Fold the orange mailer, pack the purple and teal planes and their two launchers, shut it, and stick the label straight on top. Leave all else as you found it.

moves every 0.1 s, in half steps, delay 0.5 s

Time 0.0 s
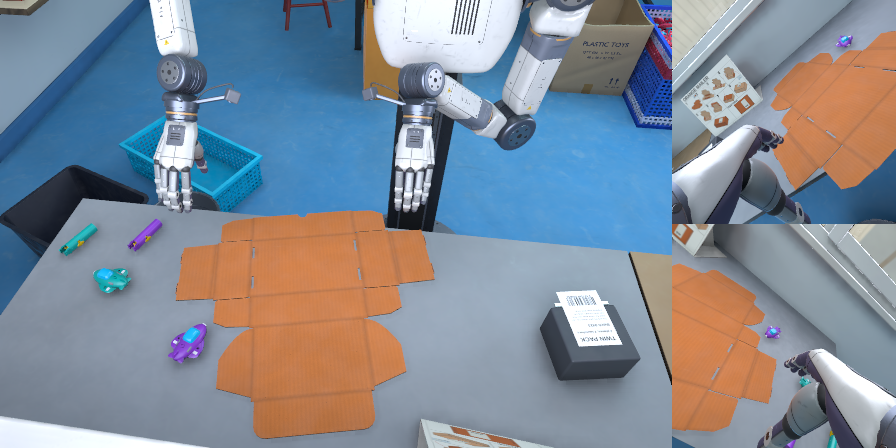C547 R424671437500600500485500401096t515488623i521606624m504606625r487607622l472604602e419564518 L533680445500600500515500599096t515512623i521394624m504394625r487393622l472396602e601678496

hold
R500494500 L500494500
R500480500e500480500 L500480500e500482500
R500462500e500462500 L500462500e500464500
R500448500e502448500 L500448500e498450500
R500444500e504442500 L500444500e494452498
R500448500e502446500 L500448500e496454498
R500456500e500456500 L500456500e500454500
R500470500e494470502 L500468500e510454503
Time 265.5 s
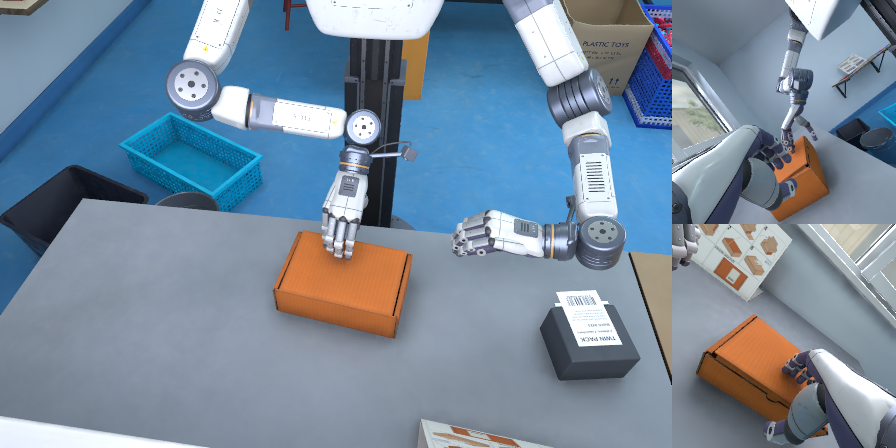C547 R504689416497599489473489404074t515505624i521593625m505595624r487590622l473589609e432626454 L557676400438577518574564479021t515471624i521435625m504436625r487435622l472433609e617638460

Rm499494500
hold
Rm500494501 Lt500501500i500498501m500499500
Lt500509501i500488502m500493501r500505497l500501500
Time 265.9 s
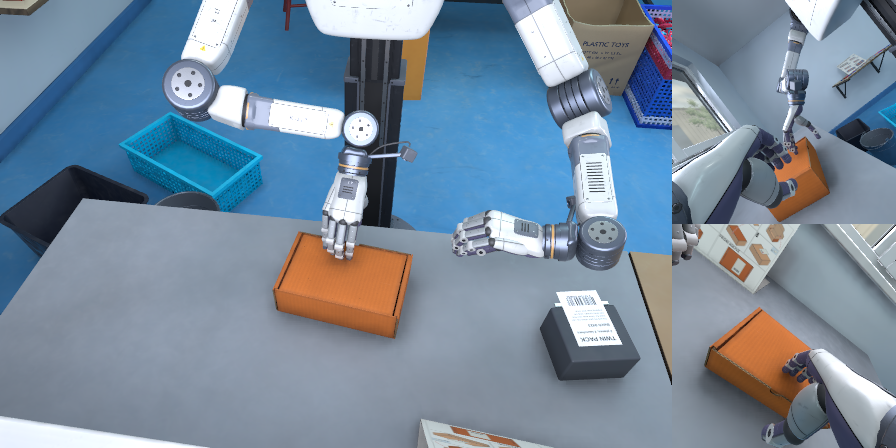C547 R505690418500600499472499404080t515501624i521594625m505597625r487593622l472594607e431626454 L557676400438577518574564479021t515472625i521435625m504436625r487435622l472433609e617638460

Rm500494501 Lt500524502i501478503m501480503r501518484l503513495
Lt501531500i502467499m502470502r502525465l507526479
Rm501494500 Lt501531497i502475497m502470499r503519456l507526461
Li501483496m502478497r501505467l503512461
Lr500499481
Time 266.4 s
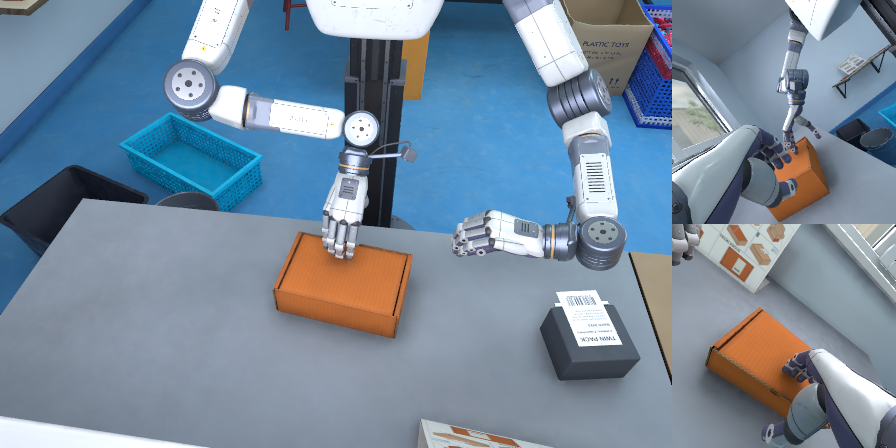C547 R505690418500600500473499404079t515500624i521594625m504595625r487593622l472594607e431626454 L557676400438577518574564479021t515472625i521434626m504435625r487435622l472433609e617638460

Lr500498494l500499489
Lr500499497
Lr500500498l500501497
Rm500497501r500501500 Lt500497501i500502501m500502500
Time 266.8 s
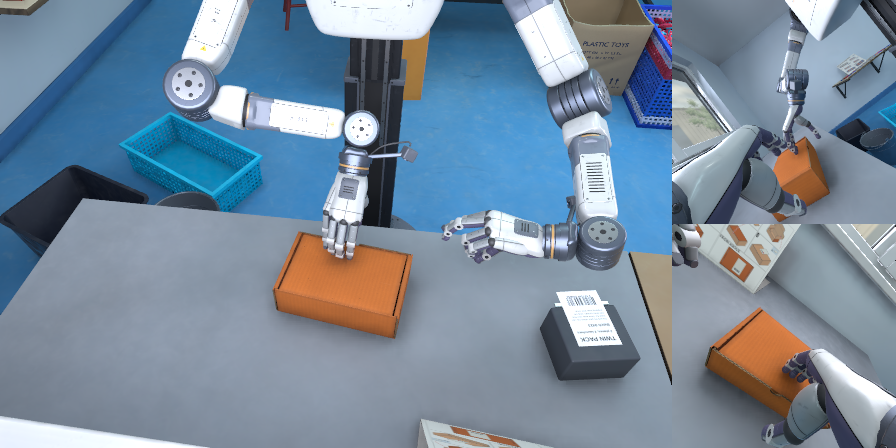C547 R505690418500600499473499404078t515500624i521594625m504594625r487593622l472594607e431626454 L557676400438577518574564479084t515503625i523402626m505406628r490461586l479459587e617638460

R492482499502492500500t500499500i500501500m500499501r500502500l500502499 L498502498504490494500l500500499
R481450493502480500500t500501500i500499500m500497501r500499500l500499500e461458489 L491502493511474481500t500499500i500503501m500501500
R464438481500464500500m500499500l500499500e431434493 L489506489516460471500t500499500m500501500
R448452474500446500500t500502500i500497500m500499499r500499500l500498501e410422507 L491512487518452469500t500491502i500504501m500506500r500500499l500500499
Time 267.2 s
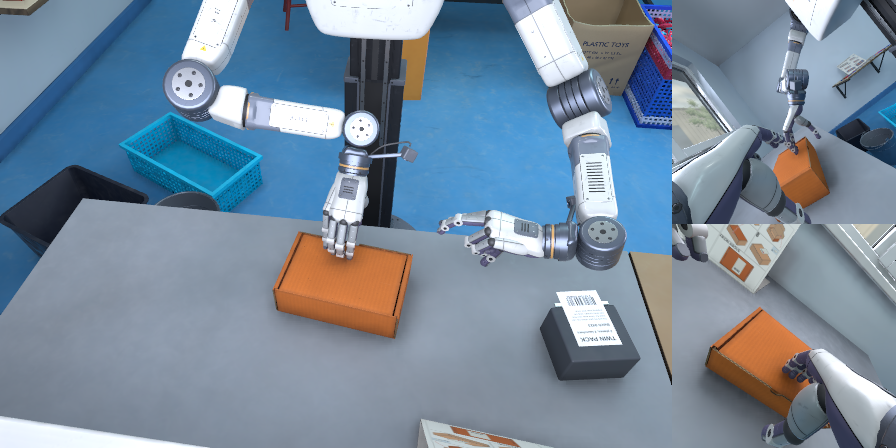C547 R505690418500600500472499404078t515500624i521594625m504592625r487593622l472594607e431626454 L557676400438577518574564479096t515512623i524394624m507394625r490459568l479461561e617638460

R434476471502434500500t500504500i500497500r500497500e400420524 L497518486516450473500t499494501i500502500m500505500r500500499l501500500
R429486469502430500500t500509501i500495501m500498500r500495500l499500500e404422531 L503522486512448475500t499494500i500502499m500505500r500500501
R431488467502428500500t500503500i500497500m500499500l500498500e416422532 L511522483510446477500i501503498m500505500r500500501l500500501
R433490467502428500500t500507500i500495500m500497500r500494500e432418527 L521522482508446479500t500497499i501503498m500505500
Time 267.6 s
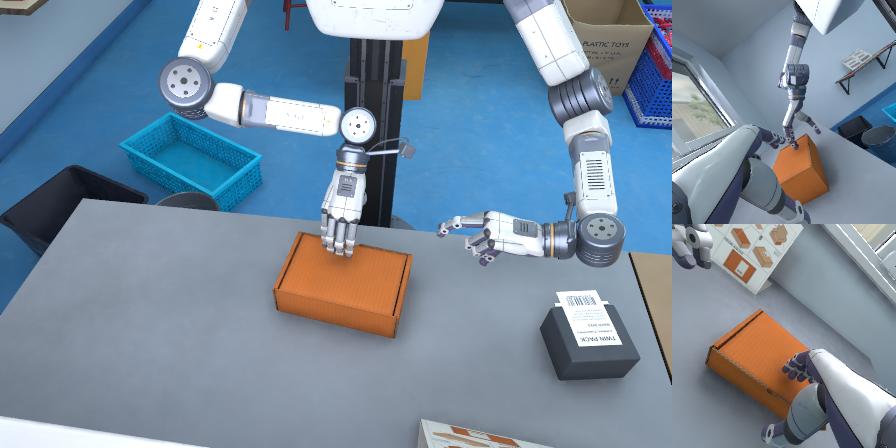C547 R504689418500600500476500403077t515500624i521594625m504591626r487594622l472594607e428623454 L557676400440578517576563483096t515510624i523396625m506396625r490460566l479461560e619638462

R431490467502428500500t500502500i500496500m500496500l500497500e449410518 L529522482505444484500t500495500i500503498m500505500
R431490467502430498500t500504500i500498500m500498500r500495500l500496500e470396500 L535522481503444484500t500495500i500501499m500505500
R442490472500442498500i500496500m500495500l500496500e491400487 L533516483499452488500t500494500i500504500m500505500
R458492477498460498500t500503500i500498500m500499500 L525512488498466494500i500505500m500505500
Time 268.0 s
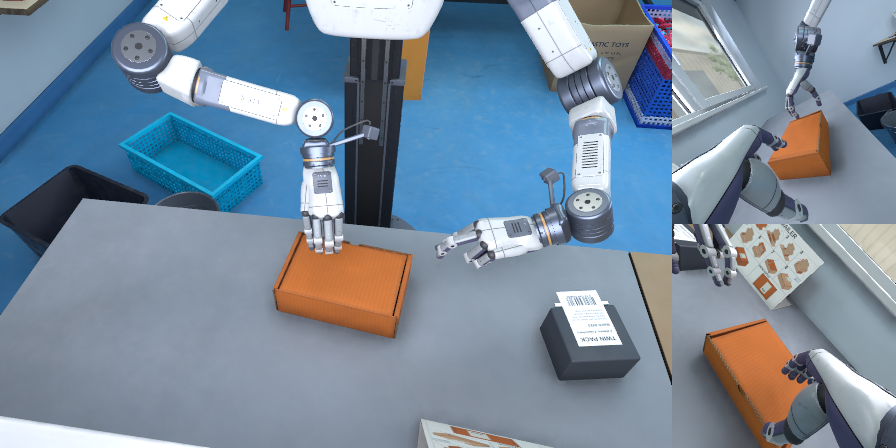C547 R493680413499600501517501402070t515505624i521590625m504589625r487590622l473591609e410608456 L556679396453588508587545519085t515503625i523405627m506401625r490460566l479461559e626637469

R475494486500472500500t500509499i500495500m500498500 L519506492498478496500t500492500r500500499l501500499
R479498490502478500500t500502500i500498500e526438472 L516506495498482498500t501486500i500507500m500507499r500500497l501500497e509494507
R479496490502478500500t500507500i500495500m500496500e528442474 L516506495498482496500t500501500i500501500m500501500r500500499l501500500e513490509
R477498486500480502500t500496500i500501500m500499500e511474489 L516508497498482498500i500499500r500500501l500500501e509494507
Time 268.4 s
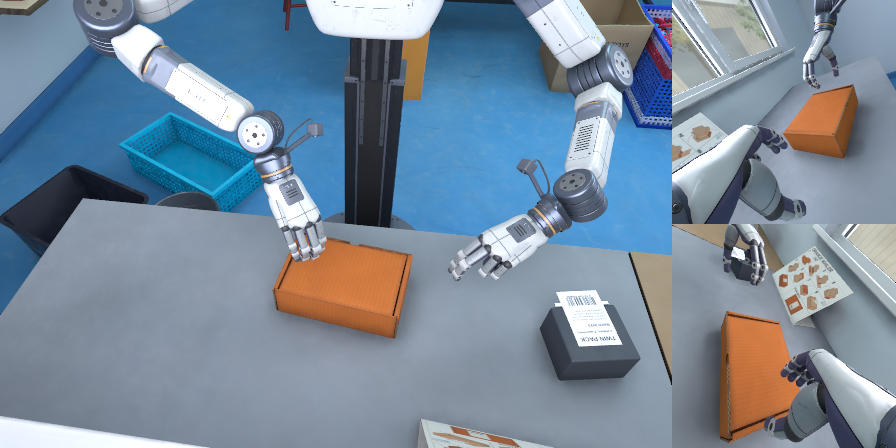C547 R480678407498600502561503421060t515510625i521585625m504585625r487584622l473586609e400591459 L562684392464593497579532552075t515498624i524408625m506408625r490460567l478461560e632633477

R477496486498480502500t500497500i500501500m500498500r500498500l500499500e487512511 L518504495498482496500t500504500i500501500m500501500e507496510
R475498490500476500500i500501500e468548531 L534506493494470496500i500502500m500502500e510496527
R471496490502472500500 L549508490490456497500t500495500i500504500m500504500e502512552
R479496494502478500500 L564504493484448497500i500501500m500501500e480540582
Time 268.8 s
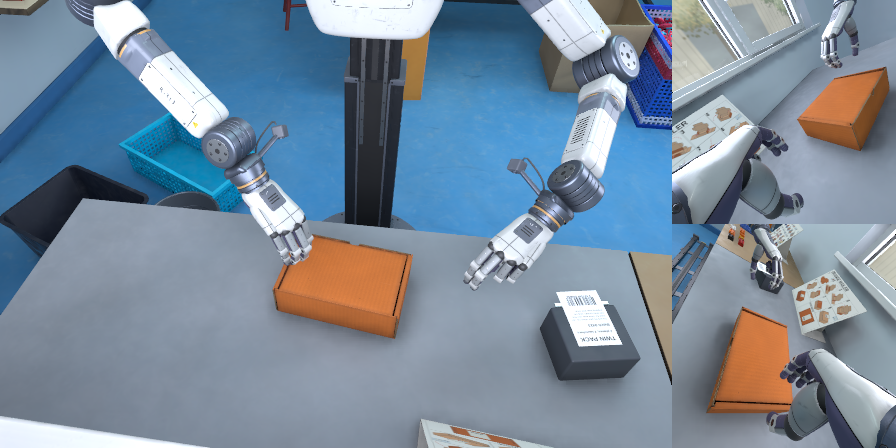C547 R474677404499600501577502437051t515516624i521581625m504583625r487582622l473584609e403577455 L566685390468594490569530566059t515488624i524414625m506414625r490460565l479461559e636631480

L572502495480446500500t500488499i500505499m500505499r500500498l500500498
L582498500474446500500t500496500i500505500m500505500r500500499l501500500
L587496507470448500500t500496500i500505500r500500501l501500500
L587490515468452500500t500498501i500504501m500504501r500500501l500500501
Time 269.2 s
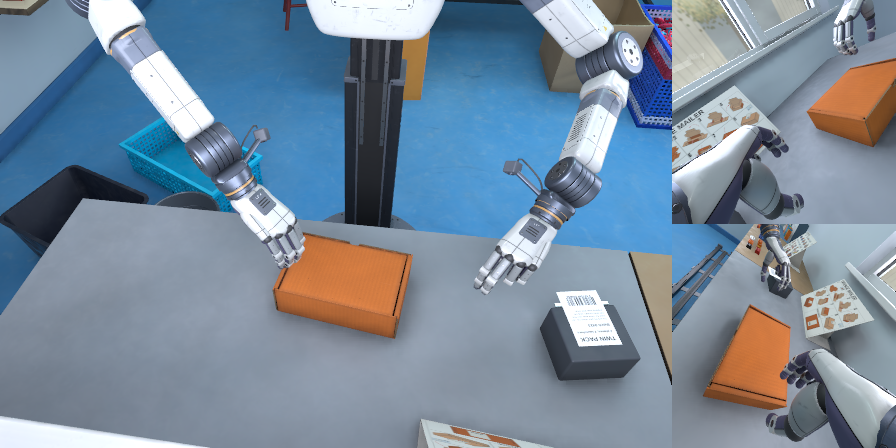C547 R469676401498600501585502448052t515514624i521581625m504581625r487581622l473583609e402577456 L570687389472595484559530574060t515491624i524416625m506415625r490460566l479461560e638630483

L584484522466456501500t500497500i500505500m500505500
L581480530462460501500t500496500i500505500m500505500
L573478539458466499500t500496500i500506500m500505500
L557496536464476499500t500496500i500505500m500505500
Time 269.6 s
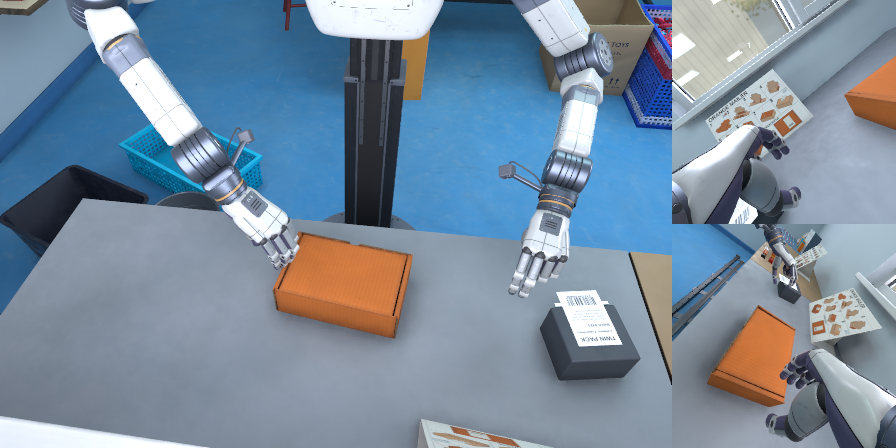C547 R467676400498600501590502456052t515513624i521580625m504580625r487581622l473583609e399582459 L584687387481591464531541586046t515482624i524421625m506420625r490460565l479461559e631640500

L540518529474484498500t500499500i500501500m500502500
L521524514486492499500t500492498i500504499m500504499r500500499l500500499
Lt500498500i500501500m500502500r500499500l501500500
Lt500496499i500503499m500502499r500500499
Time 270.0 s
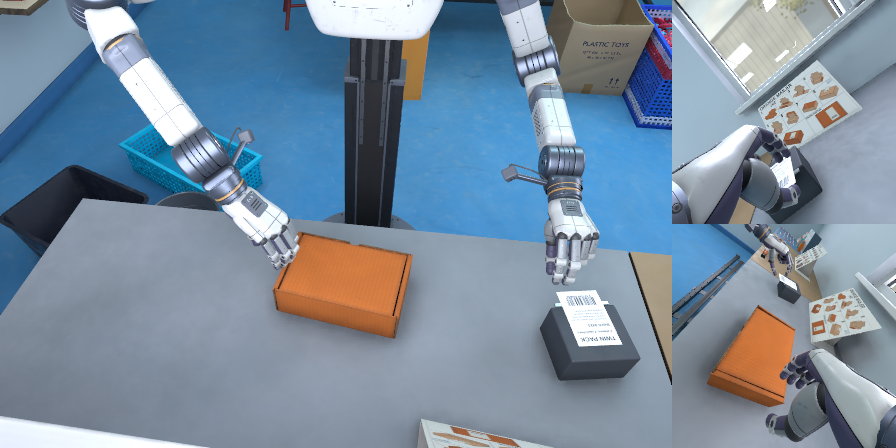C547 R466676400498600501590502456052t515513624i521580625m504580625r487581622l473583609e399582459 L601683390494580440506560580038t515480624i524426625m506426625r490460566l479461560e613649519

Lt500502501i500499501m500500501r500500501
Li500499500
L502508496494500500500
L501526488480500500500
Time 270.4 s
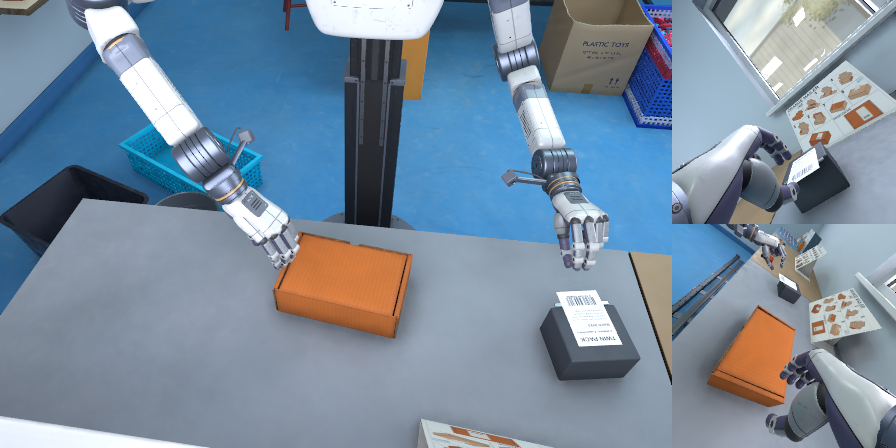C547 R467676400498600501590502456052t515513624i521580625m504580625r487581622l473583609e399582459 L609684395503567426497574567029t515475624i524431625m506430625r490460566l478461560e606651526

L500542480468500498500
L500544472466500499500
L501534466472500498500
L501518462484500499500
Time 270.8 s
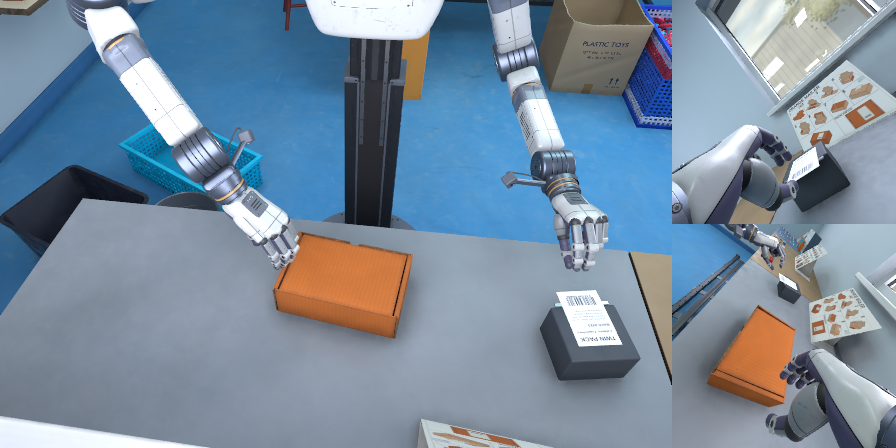C547 R466676400498600501590502456052t515513624i521580625m504580625r487581622l473583609e399582459 L610684395503567426497574567027t515474624i524432626m506432625r490460566l479461560e606651526

L501508464
L502502470
L500500480
L499500490
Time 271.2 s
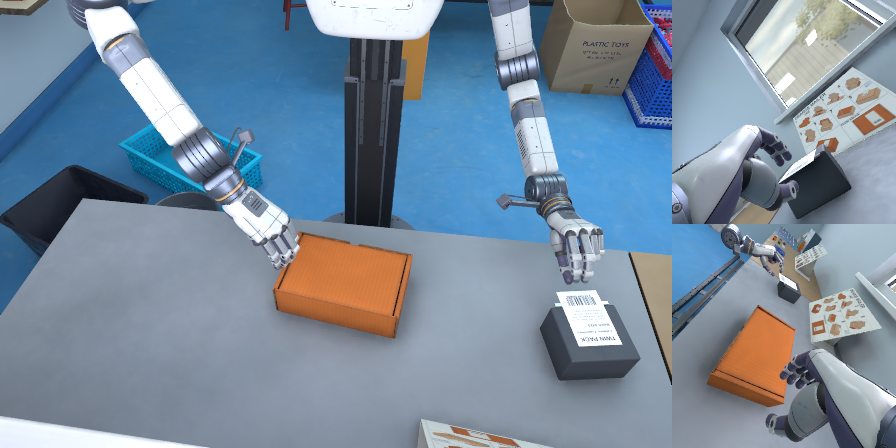C547 R467676400498600501590503456052t515513624i521580625m504580625r487581622l473583609e399582459 L610690391503553416498585553028t515475624i524431625m506432626r490460567l479461560e606653519

hold
hold
Lt500494500i500504501m500506500
hold
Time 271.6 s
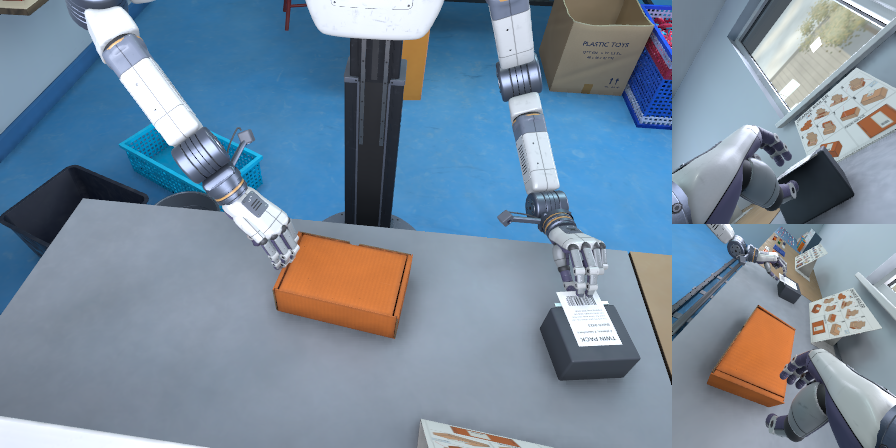C547 R467676400498600501590503456052t515513624i521580625m504580625r487581622l473583609e399582459 L610692384503547412498588547028t515475625i524431625m506432626r490460567l479461560e605655511

Lt500495500i500505500m500506500
Lt500495500i500507500m500506500
Lt500496500i500507500m500506500
Lt500495500i500507500m500506500
Lt500495500i500507499m500506499
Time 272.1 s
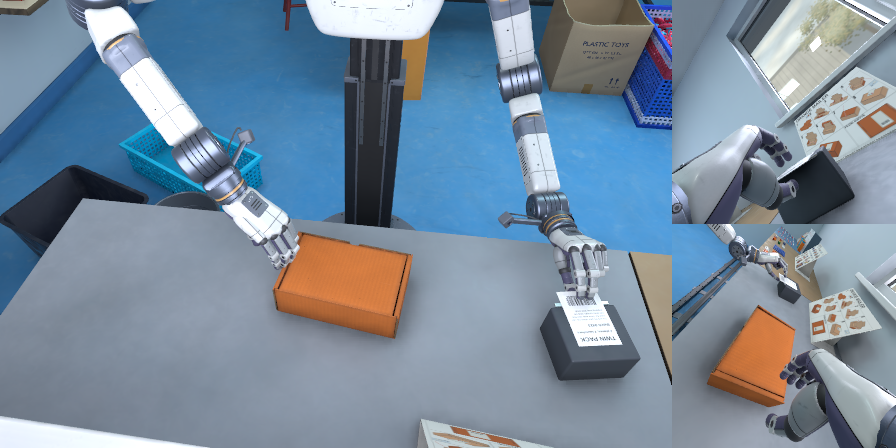C547 R467676400498600501590502456052t515513624i521580625m504580625r487581622l473583609e399582459 L610692383504547412498588547023t515472625i524433626m506435626r490460567l479461560e605655509

Lt500495500i500507499m500506499
Lt500495500i500506500
Lt500496499i500501499m500502499r500500499
Lt501488495i498504497m499505497r500500498l500499498
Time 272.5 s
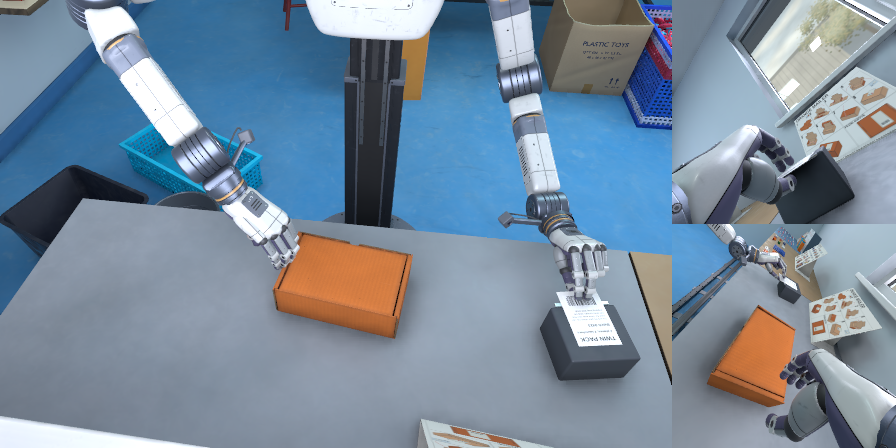C547 R467676400498600501590502456052t515513624i521580625m504580625r487581622l473583609e399582459 L610692383504547412498588547009t515466625i524441626m506442626r490460567l479461560e605655509

Lt502481492i497508496m499508495r500500497l500500497
Lt502480491i497511495m499511494r500500497
Lt502482493r500500497l501500497
Lr500500497
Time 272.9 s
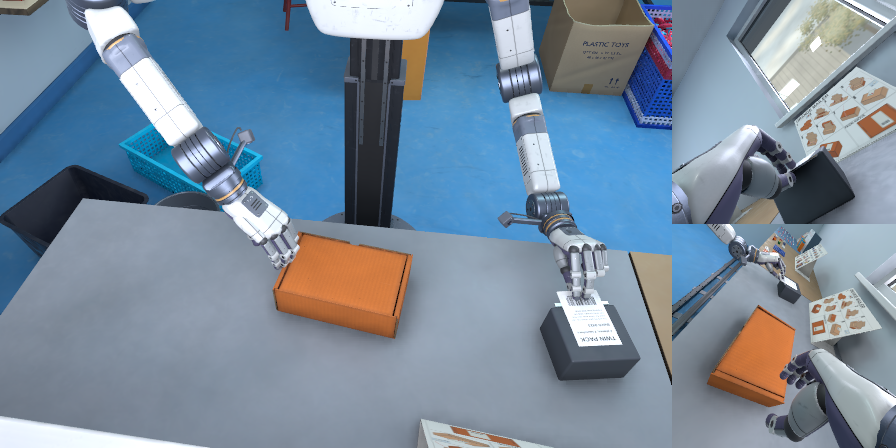C547 R467676400498600501590502456052t515513624i521580625m504580625r487581622l473583609e399582459 L610692383504547412498588547001t515463625i524447626m507447626r490460567l479461560e605655510

Lr500500497l501499498
Lr500500497l500500498
Ll500500498
L500500502r500499497l500500498
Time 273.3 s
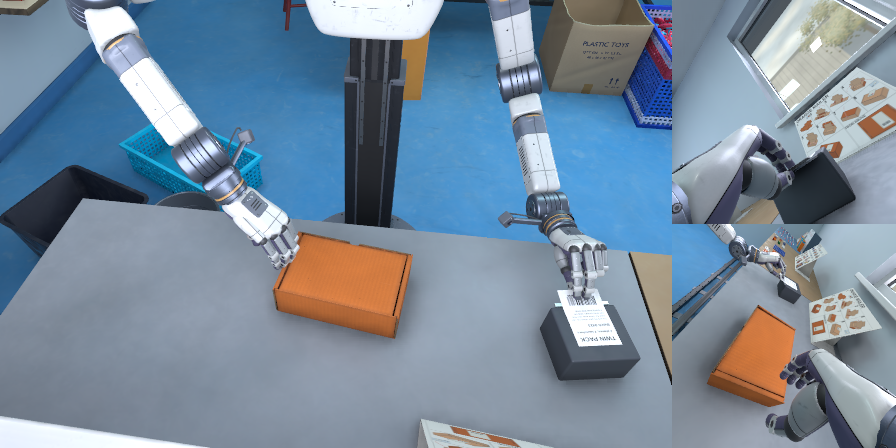C547 R466676400498600501590502456052t515513624i521580625m504580625r487581622l473583609e399582459 L610691383504547412498588547000t515459623i523447625m506446625r490460564l479461557e605655509

L500492502
L500482502
L500472504i498509496r499499499l500499499
L500458502
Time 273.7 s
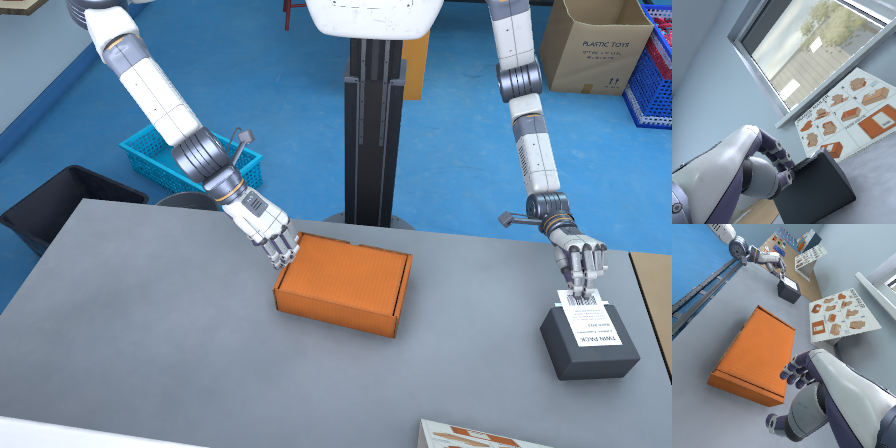C547 R466676400498600501590502456052t515513624i521580625m504580625r487581622l473583609e399582459 L610691383504547412498588547000t515459624i523447625m507447625r491460560l479460554e605655509

L502446498
L501434486r500499499l500499499
L502426480
L501424482
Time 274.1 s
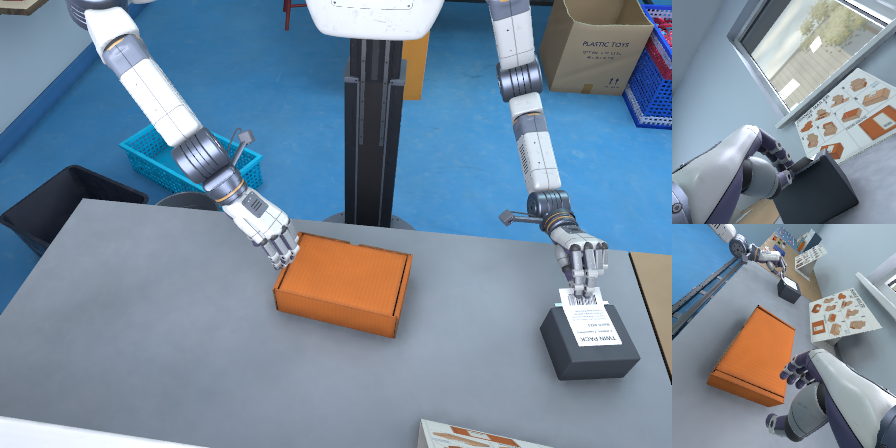C547 R467676400498600501590503456052t515513624i521580625m504580625r487581622l473583609e399582459 L610689383504547412498588547000t515458623i523448625m507448625r491459557l479460552e605655510

L499428492
L500452500
L500476502
hold
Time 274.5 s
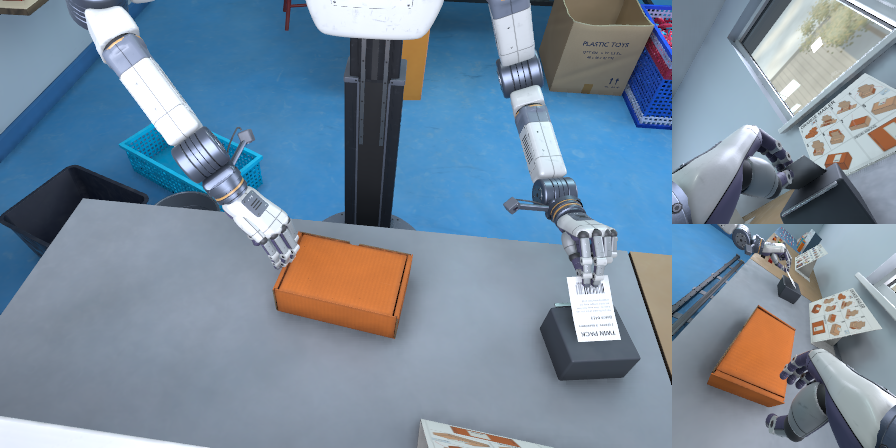C547 R467676400498600501590502456052t515513624i521580625m504580625r487581622l473583609e399582459 L610679382504547412498588547000t515458623i523448625m506448625r490458556l478459551e606654513

hold
hold
Le506498498
L500500500e518492499
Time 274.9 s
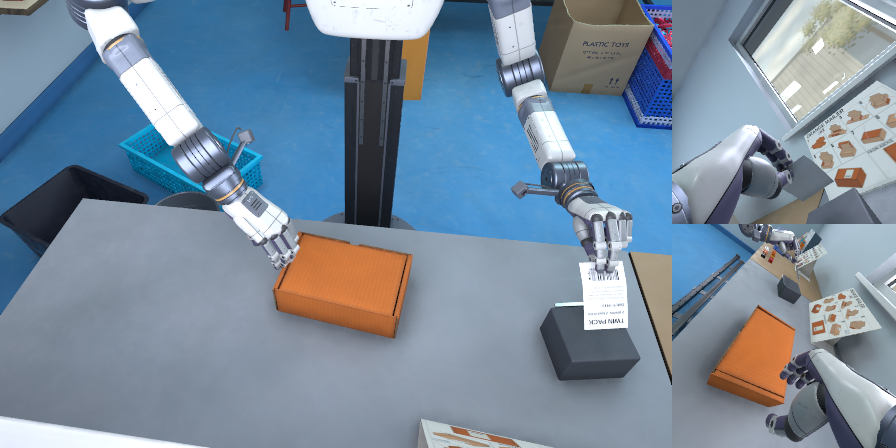C547 R466676400498600501590502456052t515513624i521580625m504580625r487581622l473583609e399582459 L610667380504548412498588547000t515458623i523448625m506448625r490458556l478458551e606654514

Le528486498
Le536482497
Le540480495
Le544478493
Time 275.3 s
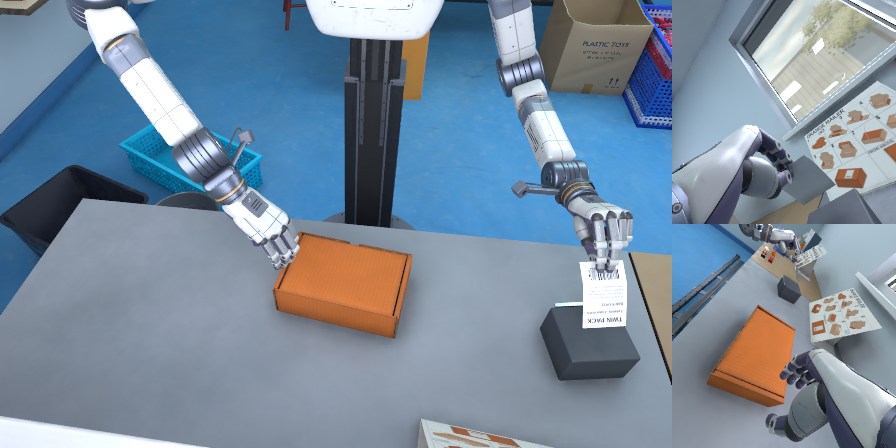C547 R467676400498600501590502456052t515513624i521580625m504580625r487581622l473583609e399582459 L610667380504547412498588547000t515458623i523448625m506448625r490458556l478458551e606654514

Le547474490
Le553470486
Le557464482
Le560458477
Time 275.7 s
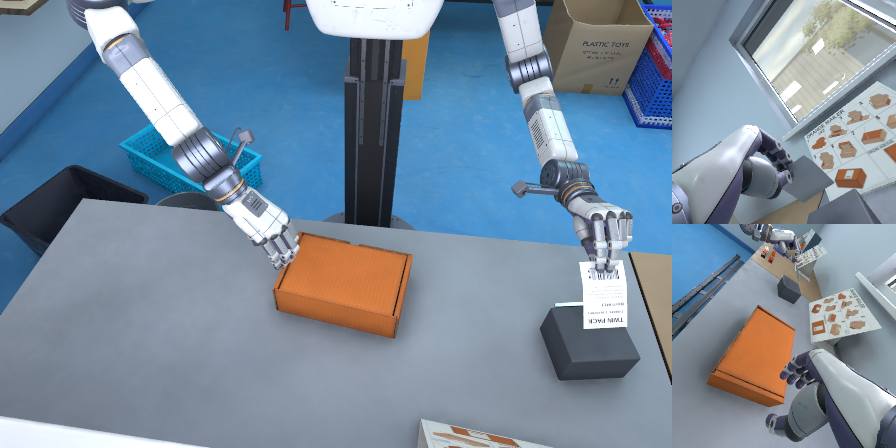C547 R467676400498600501590502456052t515513624i521580625m504580625r487581622l473583609e399582459 L610667380504547412498588547000t515458623i523448625m506448625r490458556l478458551e611652514

Le562452469
Le563448463
Le561446457
Le556444452
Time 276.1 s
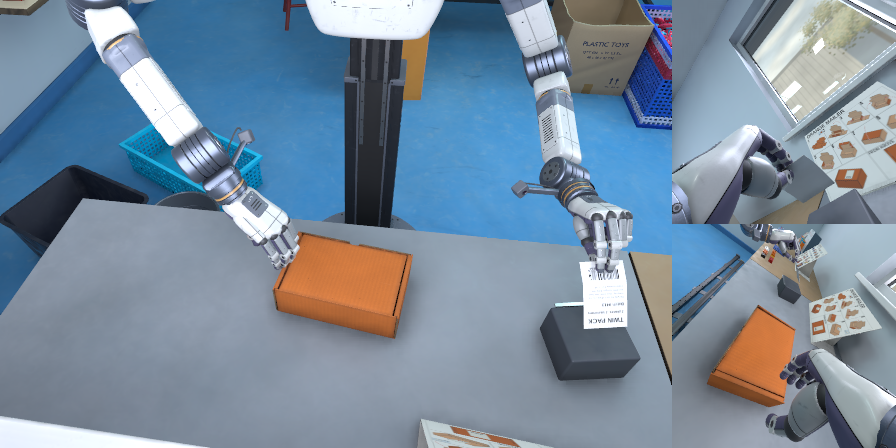C547 R467676400498600501590502456052t515513624i521580625m504580625r487581622l473583609e399582459 L610667380504547412498588547000t515458623i523448625m506448625r490458556l478458551e620647513

L498500498e550444448
R496500500 L466498507500502500500e527468464
R492500501 L423498520500506500500e499502488
R492500503 L386498531500510500500e476530506
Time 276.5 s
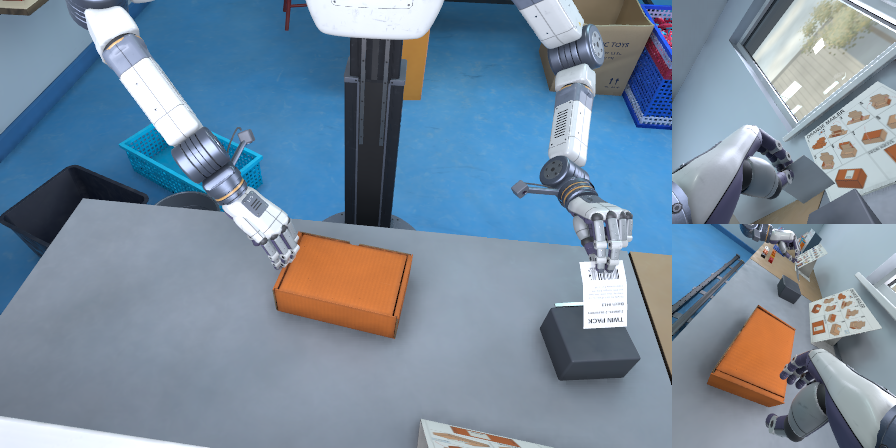C547 R467676400498600501590502456052t515513624i521580625m504580625r487581622l473583609e399582459 L610667380504547412498588547000t515458623i523448625m506448625r490458556l478458551e632638508

R494500502498502498500 L376496532500510500500e465540511
L376496530500512500500
L376496530500512500500
L378498531498512500500
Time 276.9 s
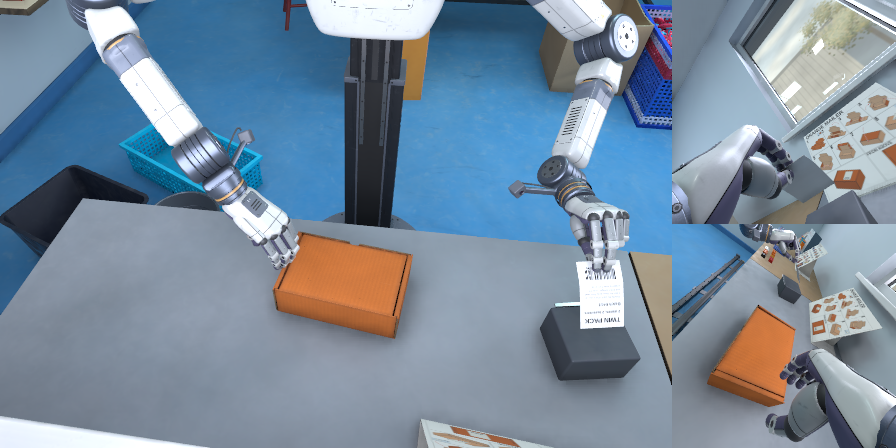C547 R466676400498600501590503456052t515513624i521580625m504580625r487581622l473583609e399582459 L607667381503547412498588547000t515458623i523448625m506448625r490458556l478458551e641628499

L376498532498512500500
L378496529500510500500e446544500
L376496530500512500500e444544498
L378496531500512500500e440542499
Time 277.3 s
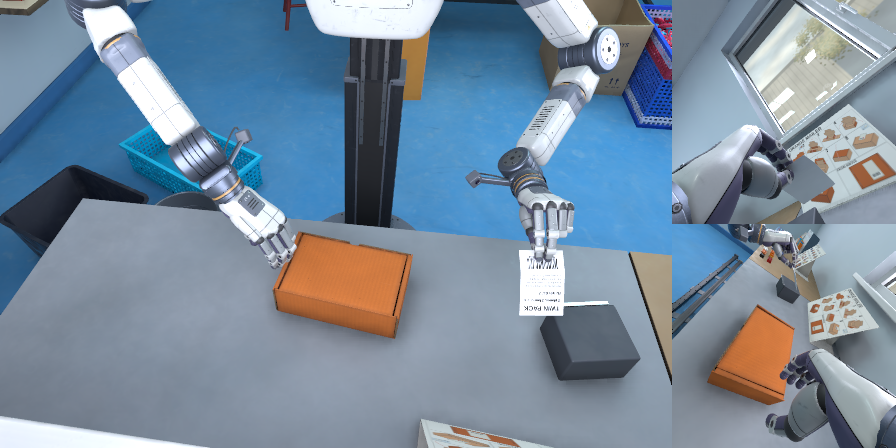C547 R465676401499600500590501456052t515513624i521580625m504580625r487581622l473583609e398582460 L583666387497547412501588547000t515458623i523448625m506448625r490458556l478458551e635635500

L378498531500512500500e434542501
L378496531500510502500e430540499
L380496529500510500500e428536498
L378498529500512500500e425532496
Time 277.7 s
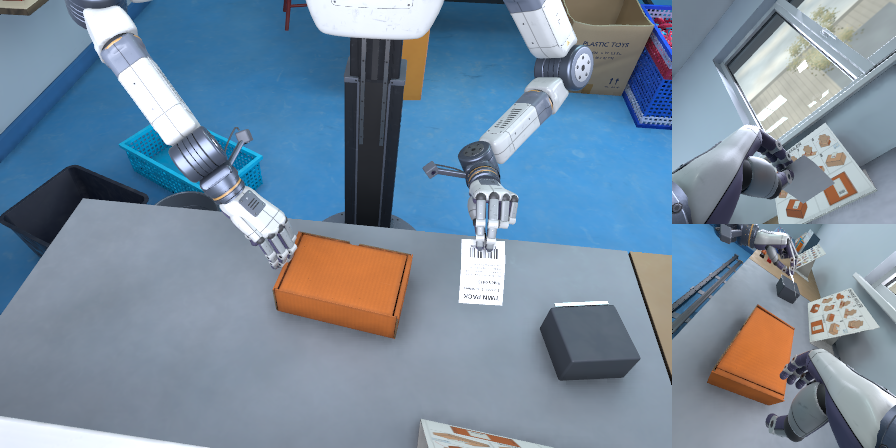C547 R465676401498600500590502456052t515513624i521580625m504580625r487581622l473583609e398582460 L559666393491547412505588547000t515458623i523448625m506448625r490458556l478458551e625644502

L376498530500512500500e423530496
L378498529500512500500e421526494
L378500529500512500500e419524492
L397508520500510500500e436516479
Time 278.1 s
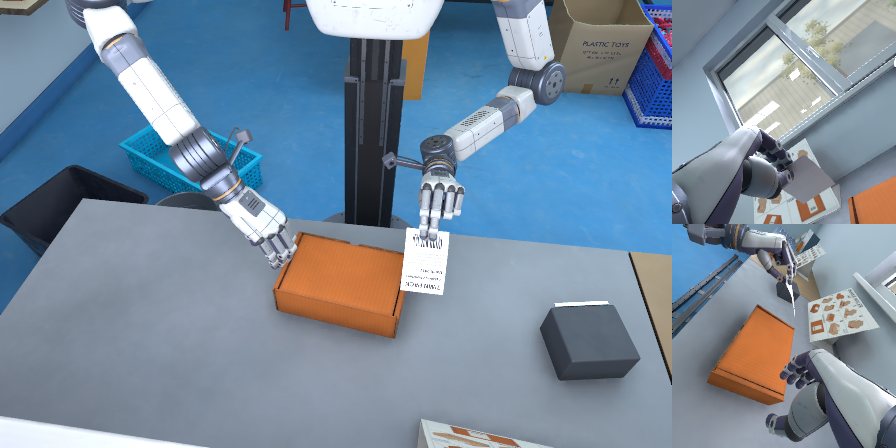C547 R465676401498600500590502456052t515513624i521580625m504580625r487581622l473583609e398582460 L538665398486547413507588546000t515458623i523448625m506448625r490458556l478458551e612652502

L426520508e456510471
L459526493
L481528487t501485494r500499500
L495530486500502502500
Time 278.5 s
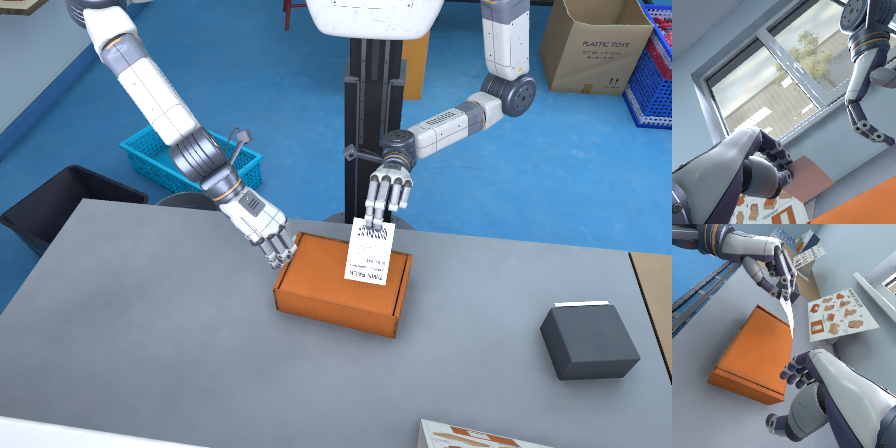C547 R465676401498600500590502456052t515513624i521580625m504580625r487581622l473583609e398582460 L514665403480547414511588546000t515458623i523448625m506448625r490458556l478458551e597659501

L497534488
L500532498
R502500500t500502500i500498500m500498500r500499500l500498500 L503526510
R521504492t500504500m500499500 L505524518
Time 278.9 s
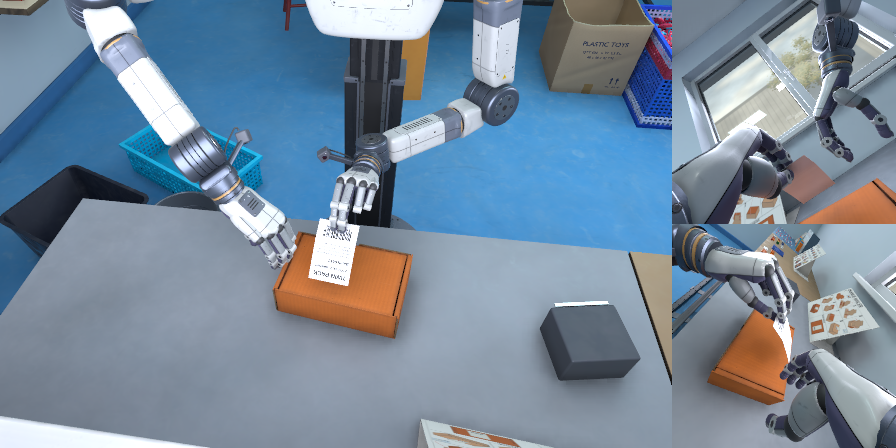C547 R465676401498600500590502456052t515513624i521580625m504580625r487581622l473583609e398582460 L498668405476547415513588545000t515458623i523448625m506448625r490458556l478458551e587661496

R551510484t500501500m500499500r500499500l500497500 L508526519
R573516478t500503500i500498500m500499500r500497500 L508530519
R580518476t500501500i500499500r500499500l500497500 L507534517
R578520476t500503500i500498500r500497500e566504445 L505532516
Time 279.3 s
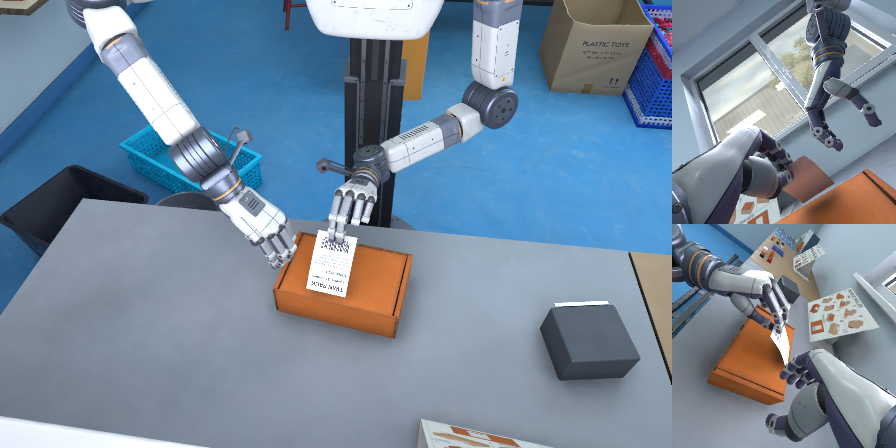C547 R465676401498600500590502456052t515513624i521580625m504580625r487581622l473583609e398582460 L497674404475546415513589545000t515458623i523448625m506448625r490457556l478458551e586661494

R576524476t500501500m500499500r500499500e568506449 L503530514
R571532479500500500500t500503500i500498500r500498500 L501526512
R565546481t500501500 L503524508
R545548489t500503500i500498500m500499500 L502518504
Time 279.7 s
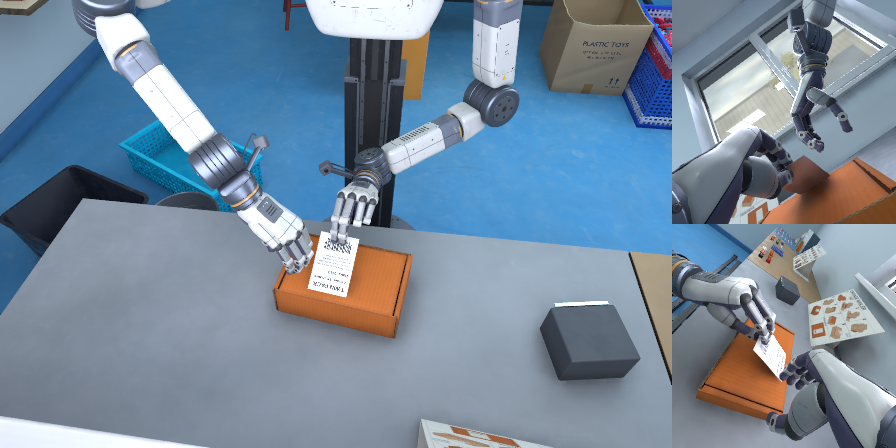C547 R475678398499600501590502456047t515516624i521578625m504579625r487578622l473580609e404583455 L499679408475547415513588545000t515458623i523448625m506448625r490457556l478458551e587661495

R522542494t500499500i500499500m500498500
R502532498
R494526500i500501500 Lt501486494i499508497
R492526503 L498498500t501494498i500503499m499504498
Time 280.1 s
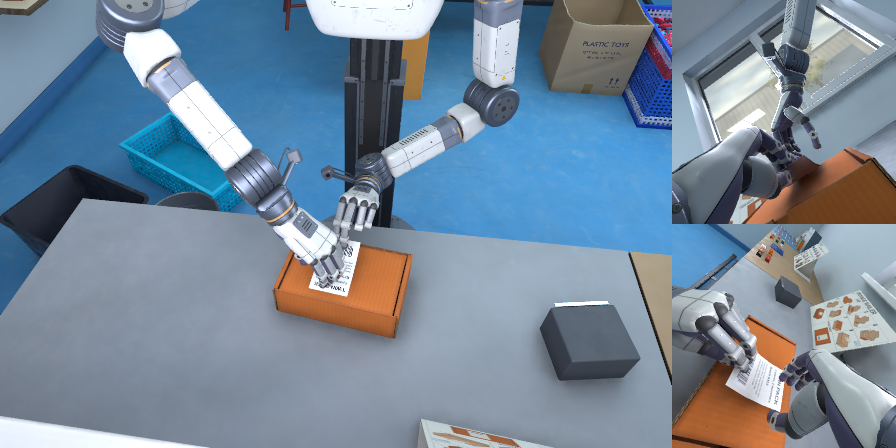C547 R489683393498600501590502456043t515519624i521576625m504578625r487577622l473578609e416585445 L499685410475547415512589545000t515458623i523448625m506448625r490457556l478458551e587661496

R492528503m499501501 L498496498t500501500i500499500m500499500
Rt499500500 L498494498504500498500t500502500i500497500m500497500
Ri500504501 L498494498506500498500t500499500i499500500m501500500
L498496500508500497500t500501500i500498500m500498500
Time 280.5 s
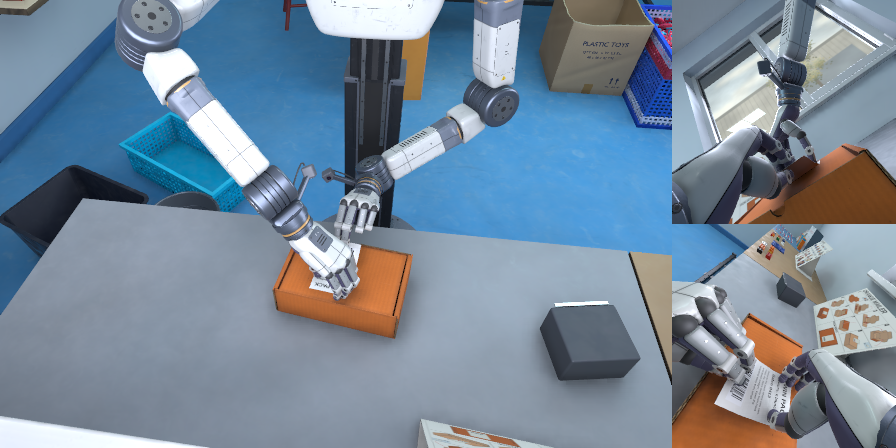C547 R494690392499600500590501456041t515518624i521573625m505575625r487576622l473578609e422592442 L500687410475546415512589545000t515458623i523448625m506448625r490457556l478458551e587661496

Ri500505501m499502502 L500500502510500497500m500498500
Ri500506501 L500500502512500497500t501508499i500493500m500491500r500500503l501502502
L500500504512502497500t501504499i500497500m500497500r500500504l500502505
Ri501507501 L500498504512502497500t500508500i500494501m500494501r500501503
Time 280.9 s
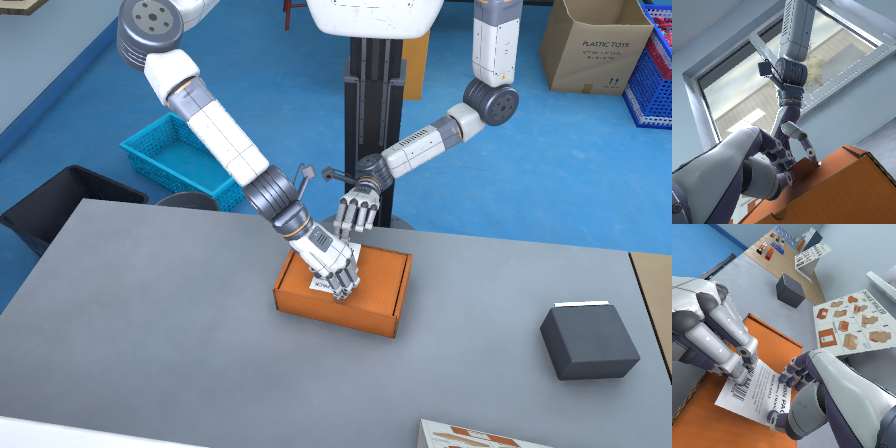C547 R494690392499600500590500456041t515518624i521573625m504574624r487576622l473578609e422593443 L500686410476547415513588546000t515461624i523446625m506446625r490457556l478458551e586661496

Rm499503502 L501498508512500497500t500506500r500503504e507498514
Ri501508501 L501498508512500497500t500506499i500496500m500496500r500502505l500500502e505498516
Rt499501501 L501498510512500497500t500505499i500497500
Rm499503503 L503498512510500497500m500498500r500500502l501500502
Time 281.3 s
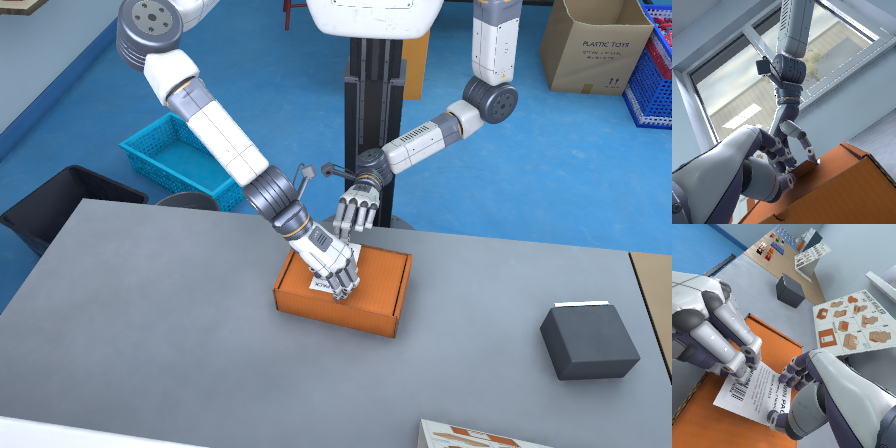C547 R494690392500600500590500456041t515518624i521573625m504574624r487576622l473578609e422593443 L500686411477553418514585551009t515466624i523442625m507441625r490457558l479460552e587661498

Rt498501501i500508502 L503498516t499504500r500500502
Ri500506501m499503502 L505500510t500498501l500500502
L502504504t500496501l500500502
Rt498500500i500505500m500504502 L500502502
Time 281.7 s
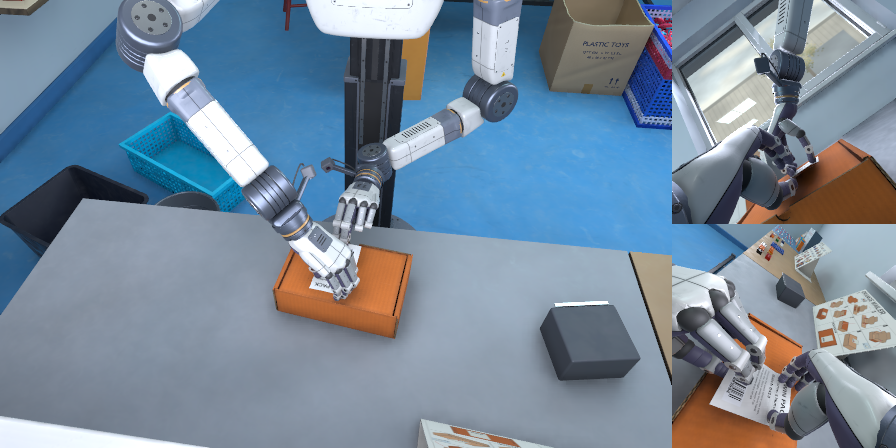C547 R494690392500600500590500456041t516518624i521573625m504574624r487576622l473578609e422593443 L500686411477559422516581556019t516472624i523438625m507437625r490460564l478461556e587661500

hold
Rt498499499i499504500 L500502496
hold
Ri499502500
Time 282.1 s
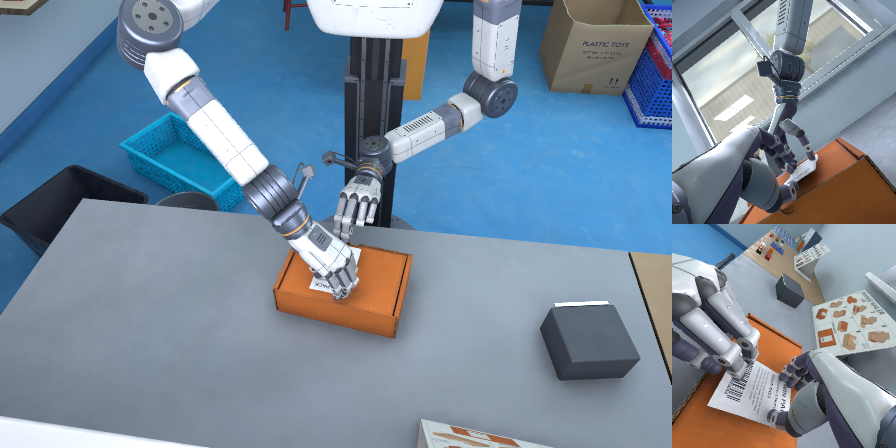C547 R494689392500600499590500456042t515519625i521577626m503575625r487576622l473578609e422593443 L501685414478561424517579559023t515474624i523436625m507436625r490460566l478461559e588661503

Rm500505502
Ri499501500
Rm501505502 L500504494
L497504492
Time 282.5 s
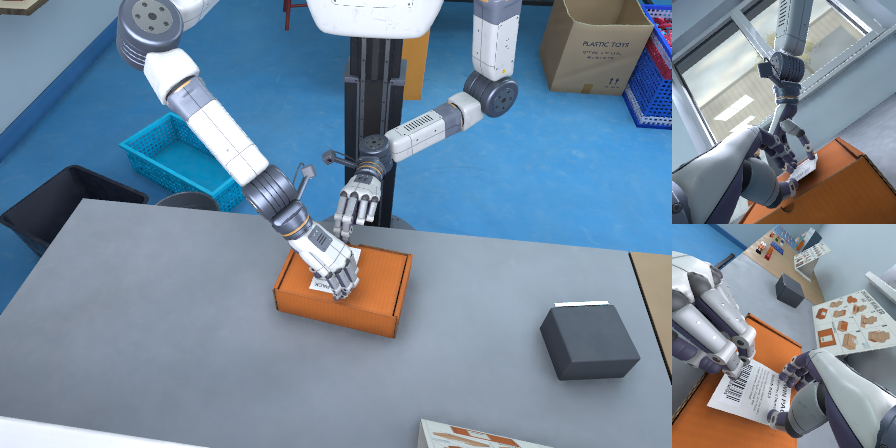C547 R494690392500600499590500456043t515518625i521578626m504575625r487576622l473578609e422593443 L501685415478561424517579559020t515471624i523436625m507436625r490460566l479461560e588661504

Ri500500501m501506502 L497504492
Rt499502500m500502501
Rt500507499i500497499m500499500
Rt500508499i500496499
